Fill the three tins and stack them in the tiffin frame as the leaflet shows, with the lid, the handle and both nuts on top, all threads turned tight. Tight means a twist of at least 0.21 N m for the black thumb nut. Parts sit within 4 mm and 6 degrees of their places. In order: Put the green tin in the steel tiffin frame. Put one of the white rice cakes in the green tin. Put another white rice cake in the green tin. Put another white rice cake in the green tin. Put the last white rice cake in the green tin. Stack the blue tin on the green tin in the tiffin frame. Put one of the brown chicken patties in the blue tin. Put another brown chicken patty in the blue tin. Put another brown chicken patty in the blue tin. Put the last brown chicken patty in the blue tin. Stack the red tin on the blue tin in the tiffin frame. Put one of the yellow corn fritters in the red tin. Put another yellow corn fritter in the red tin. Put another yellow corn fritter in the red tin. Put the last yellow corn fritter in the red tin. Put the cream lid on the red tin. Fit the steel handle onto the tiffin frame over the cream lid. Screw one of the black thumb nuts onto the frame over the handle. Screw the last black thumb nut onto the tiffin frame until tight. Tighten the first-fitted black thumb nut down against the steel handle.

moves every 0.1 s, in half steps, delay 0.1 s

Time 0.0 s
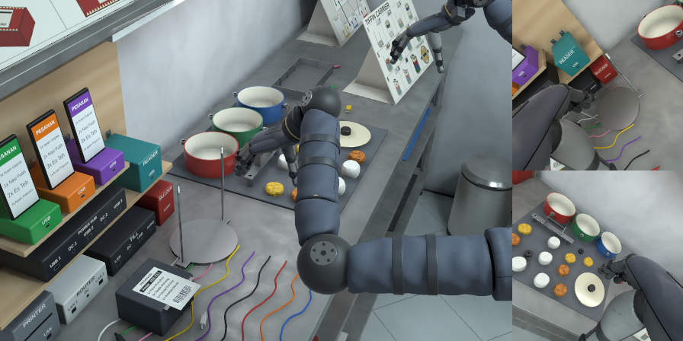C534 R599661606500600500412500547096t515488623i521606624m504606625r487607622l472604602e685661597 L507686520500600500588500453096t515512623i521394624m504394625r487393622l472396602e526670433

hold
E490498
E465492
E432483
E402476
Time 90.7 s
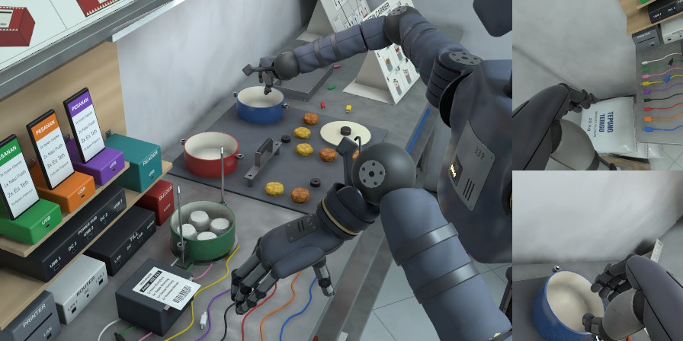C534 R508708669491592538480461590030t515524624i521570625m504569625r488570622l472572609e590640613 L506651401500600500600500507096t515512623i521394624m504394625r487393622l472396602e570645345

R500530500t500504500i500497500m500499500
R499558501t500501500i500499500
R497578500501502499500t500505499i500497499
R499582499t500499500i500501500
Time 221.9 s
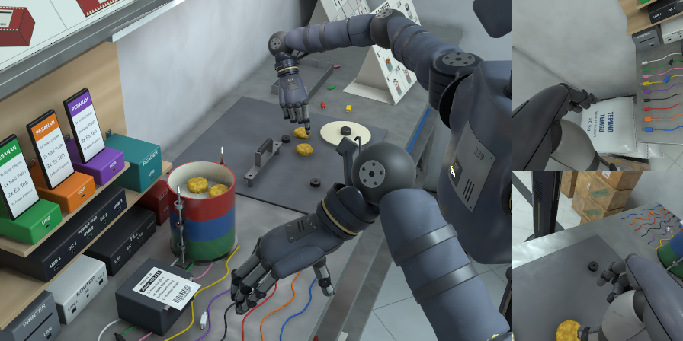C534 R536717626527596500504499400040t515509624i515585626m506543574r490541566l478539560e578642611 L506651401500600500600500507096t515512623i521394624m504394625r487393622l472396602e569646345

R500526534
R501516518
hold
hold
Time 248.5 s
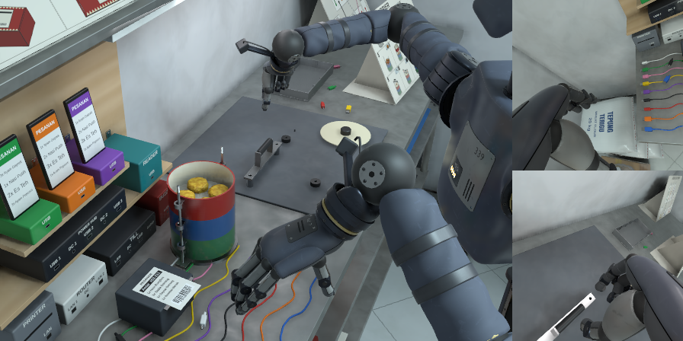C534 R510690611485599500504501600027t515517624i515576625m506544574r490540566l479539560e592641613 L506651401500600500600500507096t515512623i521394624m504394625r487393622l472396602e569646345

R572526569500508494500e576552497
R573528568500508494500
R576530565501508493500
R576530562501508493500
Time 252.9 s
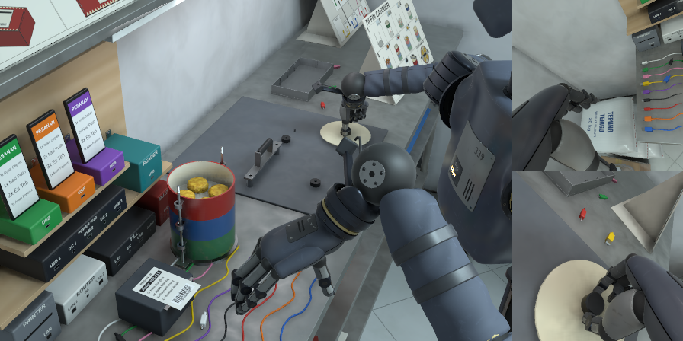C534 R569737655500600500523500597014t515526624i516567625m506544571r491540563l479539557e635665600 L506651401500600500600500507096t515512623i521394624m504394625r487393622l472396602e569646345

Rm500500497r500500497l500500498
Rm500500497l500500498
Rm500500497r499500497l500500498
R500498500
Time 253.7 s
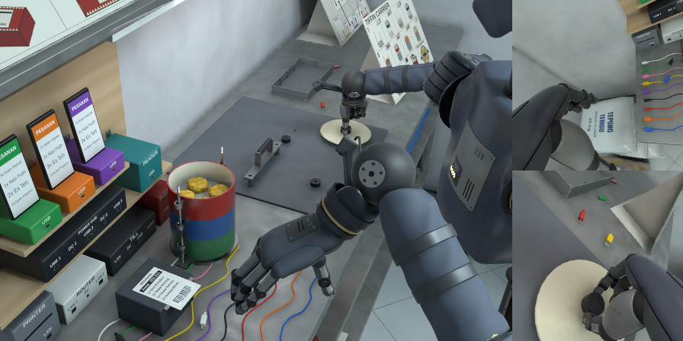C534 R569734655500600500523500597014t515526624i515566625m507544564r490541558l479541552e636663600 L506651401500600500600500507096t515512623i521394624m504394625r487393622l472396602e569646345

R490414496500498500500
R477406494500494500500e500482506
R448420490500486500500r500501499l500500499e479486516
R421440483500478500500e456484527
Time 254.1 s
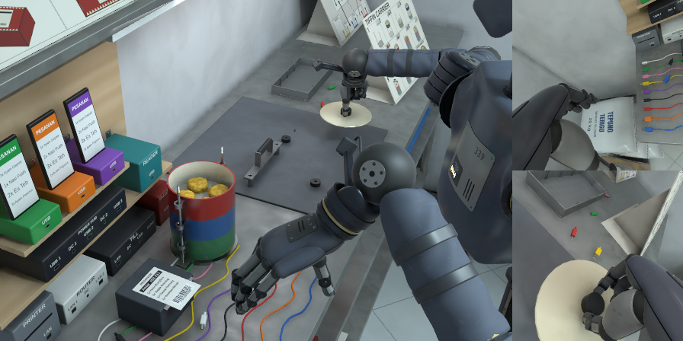C534 R565715654500600500520500598015t515526624i515566625m507545563r490542557l478542552e636659602 L507651401500600500600500507096t515512623i521394624m504394625r487393622l472396602e569646345

R405454479500474500500e448482530
R402460476500474500500e443482528
R403460470500474500500e439480527
R407460466500472500500e439478524
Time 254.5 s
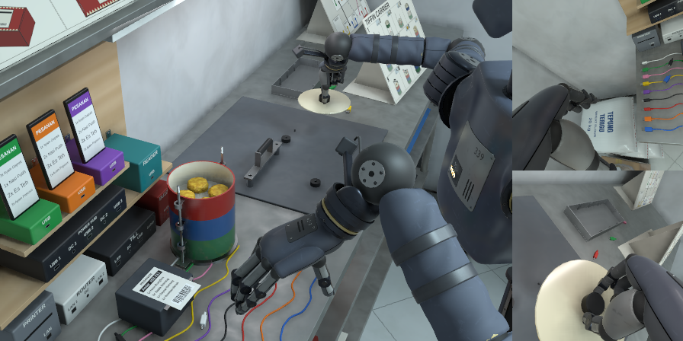C534 R545705649500600500501500600015t515526624i515566625m507545563r490542556l478542551e623655608 L506651401500600500600500507096t515512623i521394624m504394625r487393622l472396602e569646345

R408462462500470500500e441478520
R408462459500470500500e441478517
R408462456500470500500
R412464452499468501500
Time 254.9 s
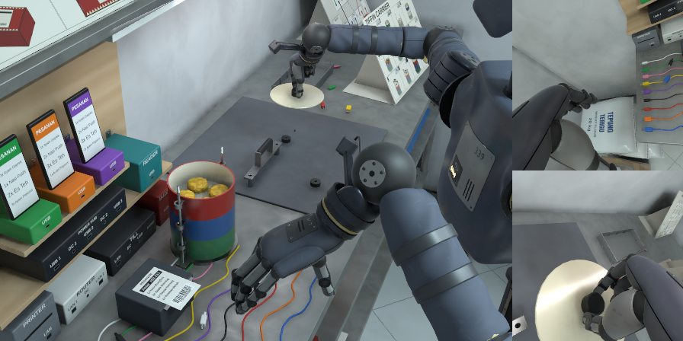C534 R524697641500600500479500598015t515526624i515566625m507545563r490542556l478542551e609649612 L506651401500600500600500507096t515512623i521394624m504394625r487393622l472396602e569646345

R415464446500468503500
R418466440501468501500
R421468435500466500500
R425470431500466500500t500519494r500501500
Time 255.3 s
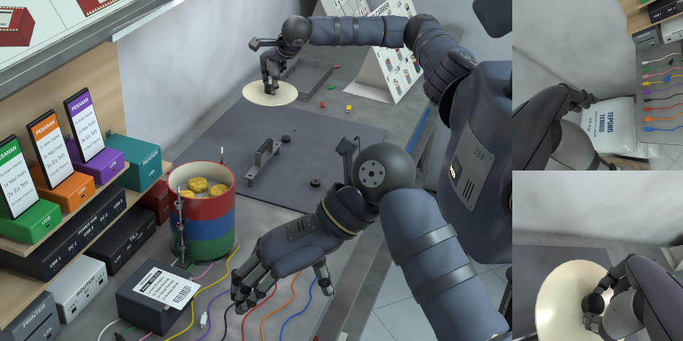C534 R506690628500600500455500589015t515526624i515566625m507545563r490542556l478542551e596642614 L506651401500600500600500507096t515512623i521394624m504394625r487393622l472396602e569646345

R429470426500466500500
R432472421499464501500
R437474416499464501500
R442476414499466501500
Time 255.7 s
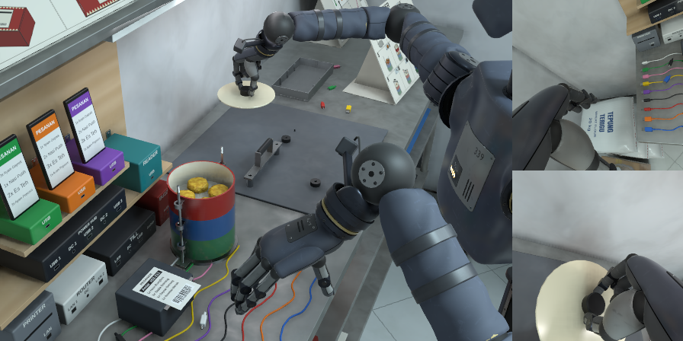C534 R490684612500600500433500574015t514526624i515567625m507545563r490543556l478541551e584637613 L506651401500600500600500507096t515512623i521394624m504394625r487393622l472396602e569646346

R449478409500466500500
R454482405500464500500t503519495i503481494e451468484
R459484402499466501500
R463482401499466501500
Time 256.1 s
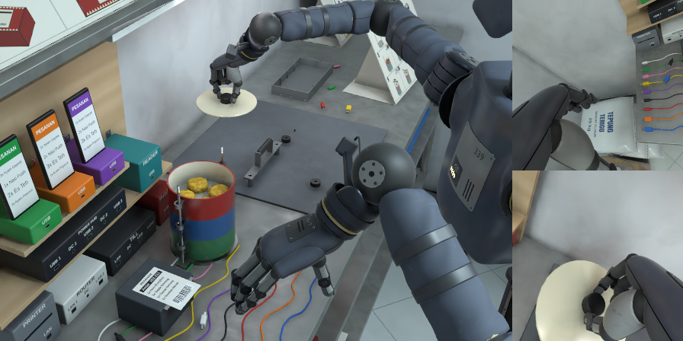C534 R479680591500600500416500554015t514526624i515567625m507545563r490543556l478541551e573630609 L506651401500600500600500507096t515512623i521394624m504394625r487393622l472396602e569646346

R469488398500466500500
R473490397499468501500
R479494397499468501500
R483492395500468500500e453476473
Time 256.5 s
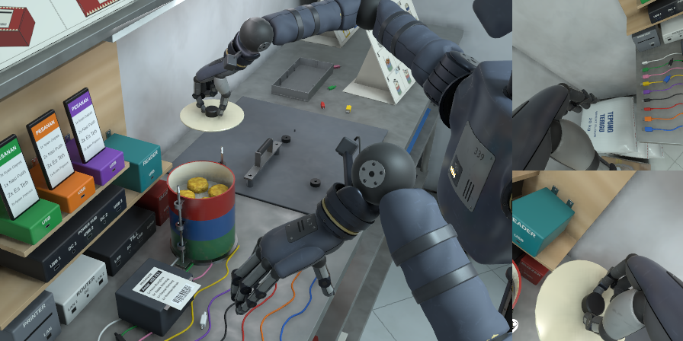C534 R472677569500600500405500531015t514526624i515566625m507545563r490543556l478541551e563626605 L506651401500600500600500507096t515512623i521394624m504394625r487393622l472396602e569646346

R488494394500470500500e453476470
R490496397499472501500e455480469
R495498409499474501500
R496498425500478500500
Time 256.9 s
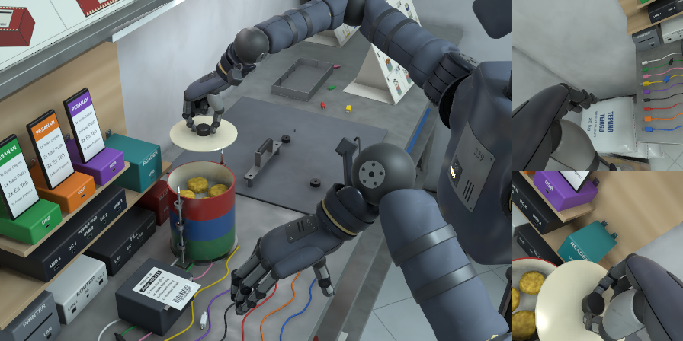C534 R469677546500600500400500509015t514526624i515566625m507545563r490543556l478541551e553622598 L506651400500600500600500507096t515512623i521394624m504394625r487393622l472396602e569646346

R499500439500484500500
R500500452499488501500
R501500473499492501500
hold
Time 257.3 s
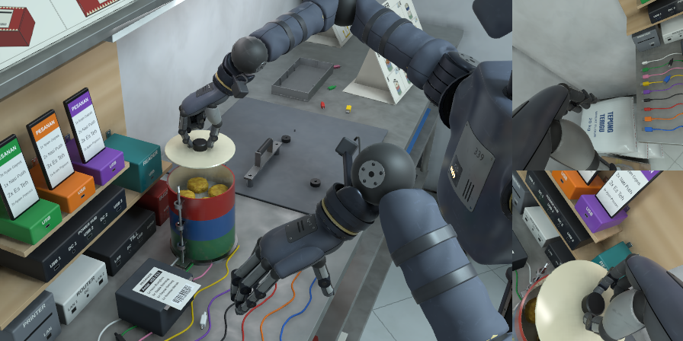C534 R469677534500600500400500497015t514526624i515566625m507545563r490543556l478541551e548621594 L506651401500600500600500507096t515512623i521394624m504394625r487393622l472396602e569646346

R500498500
hold
R500500500
R501508499
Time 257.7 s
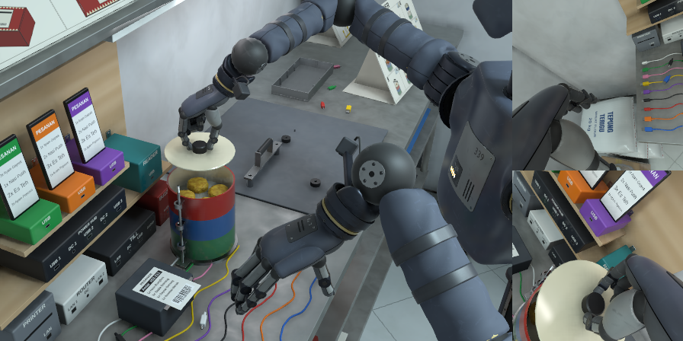C534 R469677533500600500400500497015t514526624i515566625m507545563r490543556l478541551e548621594 L506651401500600500600500507096t515512623i521394624m504394625r487393622l472396602e569646346

R503520497501500499500
R501538499
R500552500e493514499
R500554500e493510496
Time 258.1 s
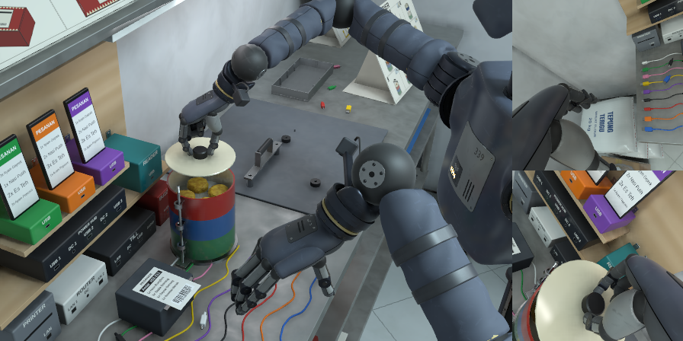C534 R469683533500600500400500497015t514526624i515566625m507545563r490543556l478541551e547624594 L506651400500600500600500507096t515512623i521394624m504394625r487393622l472396602e569646345

R501546499
R501532499
R501522499
R501516501
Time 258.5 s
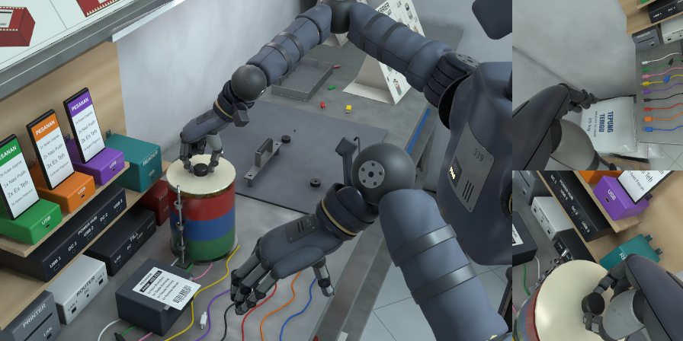C534 R469692533500600500400500497015t514526624i515566625m507545563r490543556l478541551e546626593 L506651401500600500600500507096t515512623i521394624m504394625r487393622l472396602e569646346

R501514501t502515496i503486496
R500508500t501505499i501495499
Rt500499500i500501500
Rt500498500i499502500
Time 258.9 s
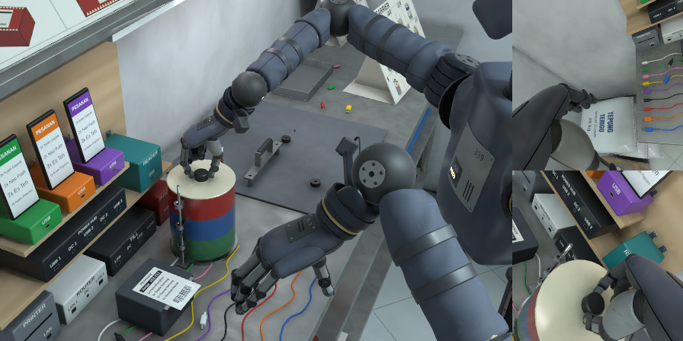C534 R469695533500600500400500497018t514524624i515568625m507545563r490543556l478541551e546627593 L506651401500600500600500507096t515512623i521394624m504394625r487393622l472396602e569646346

Rt500497500i500503500
Rt500496500i500504500
Rt500494500i500508500m500499505r500498503l501499504
Ri500509500m500498507r500497504l500499503
Ri500507500m500499507r500498506l501498506
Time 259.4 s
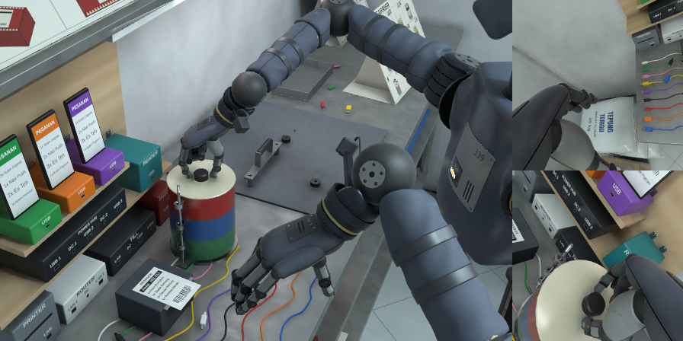C534 R469695533500600500400500497026t514518624i515576625m507543567r490541559l478541554e545627593 L506651401500600500600500507096t515512623i521394624m504394625r487393622l472396602e569646346

Ri500504500m500500506l500499503
Rl500500503
Rr500500502l500500502
Rm500500501r500500502
Ri500500501r500500502
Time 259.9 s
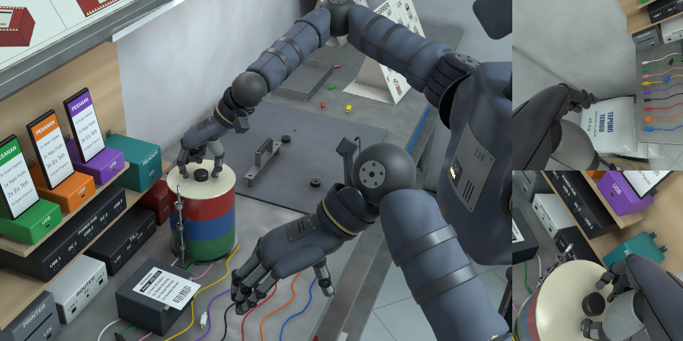C534 R469695533500600500400500497029t514517624i515579625m507543574r490540564l478539558e545627593 L506651400500600500600500507096t515512623i521394624m504394625r487393622l472396602e569646346

Ri500499501r500500502l501500501
hold
R500492500
R500482500i501498500
R500470500i500498499
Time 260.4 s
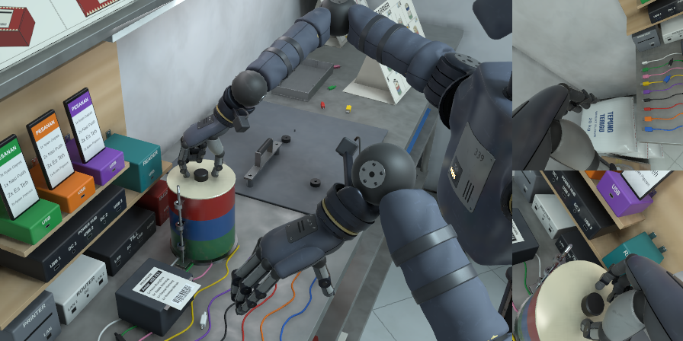C534 R469693533500600500400500497028t514517624i515578626m507543574r490540566l479539559e546626593 L506651401500600500600500507096t515512623i521394624m504394625r487393622l472396602e569646346

R501460501
R503442506500498500500
R508428517500494500500t501496500i500505500
R521440544500482500500t501487500i500513500e551486534
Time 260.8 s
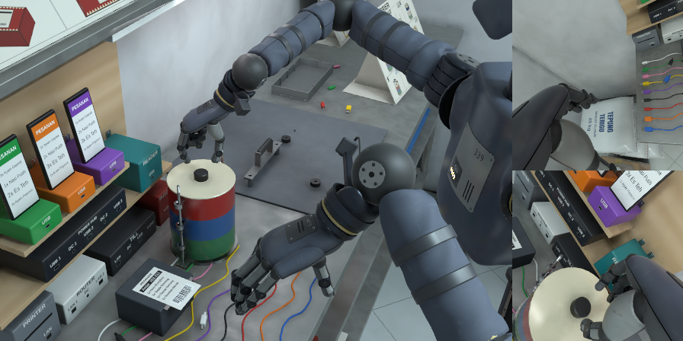C534 R470681535500600500400500495029t515516624i515577625m507543574r490540566l479539559e549623596 L506651400500600500600500507096t515512623i521394624m504394625r487393622l472396602e569646346

R534464571500472500500t500479500i500520500
R541486584500466500500t500477500i500520500
R542502585500464500500t500483499i500515499
R541510586500464500500i500508498
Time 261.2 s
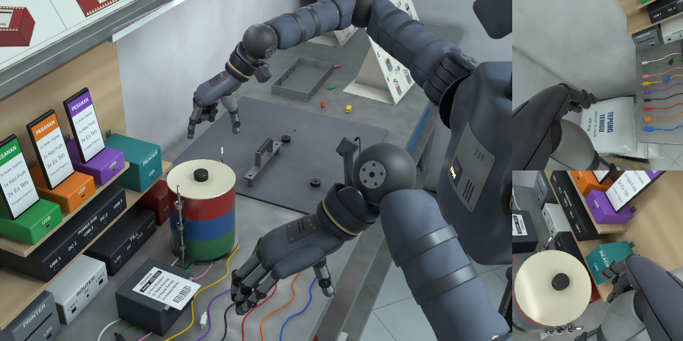C534 R478677551500600500404500471067t515491624i515602625m507543574r490540566l479539559e566628606 L507651401500600500600500507096t515512623i521394624m504394625r487393622l472396602e569646346

R539516585500464500500
R541522584500464500500
R542526585501464499500
R541530586501464499500
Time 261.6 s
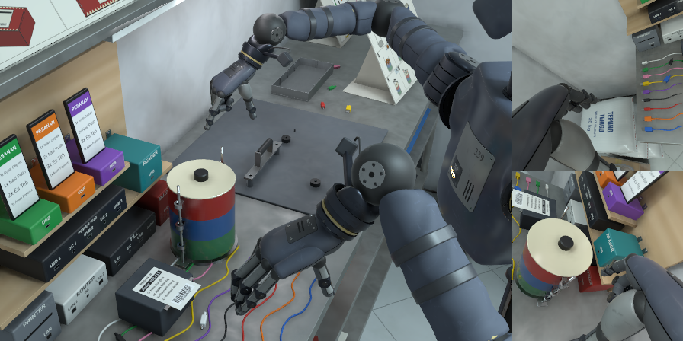C534 R487681570500600500415500447071t515488623i515605624m507543574r490540566l479539559e581635612 L506651400500600500600500507096t515512623i521394624m504394625r487393622l472396602e569646346

R541536586500464500500
R539540585500464500500
R541544584501464499500
R539548582501466499500
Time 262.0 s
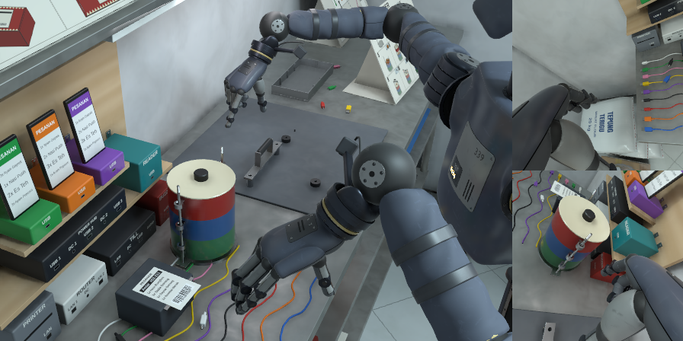C534 R496690589500600500433500426071t515488623i515605624m507543574r490540566l479539559e589639613 L506651401500600500600500507096t515512623i521394624m504394625r487393622l472396602e569646346

R539550579500466500500
R535546572500468500500
R530542561500474500500
R521532544503480500500
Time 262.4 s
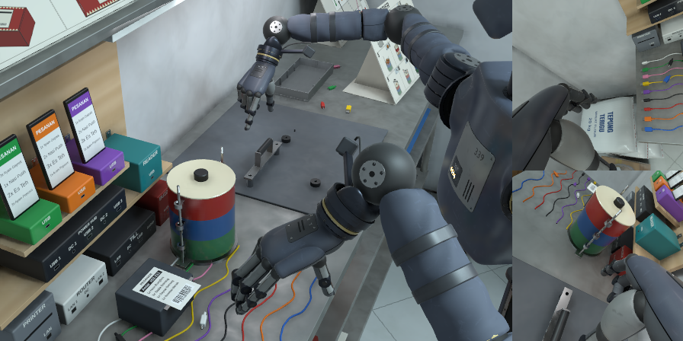C534 R504700604500600499451499413071t515488623i515605624m507543574r490540566l479539559e589640613 L506651401500600500600500507096t515512623i521394624m504394625r487393622l472396602e569646346

R513522530503488500500
R506510514501494499500
hold
hold
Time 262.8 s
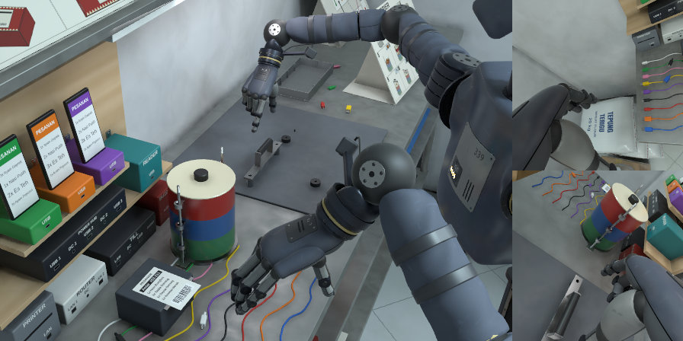C534 R506703608500600500456500410071t515488623i515605624m507543574r490540566l479539559e587639613 L506651401500600500600500507096t515512623i521394624m504394625r487393622l472396602e569646346

hold
hold
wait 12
R503512500
R503528500
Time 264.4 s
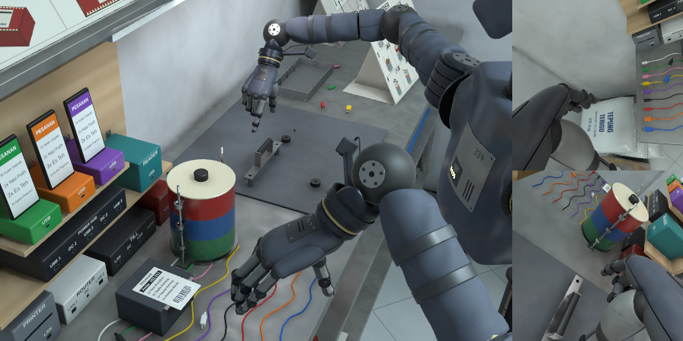C534 R506703608500600500456500410071t515488623i515605624m507543574r490540566l479539559e587639613 L506651401500600500600500507096t515512623i521394624m504394625r487393622l472396602e569646346

R503552497
R503570497
R504574499499500501500
R503566500
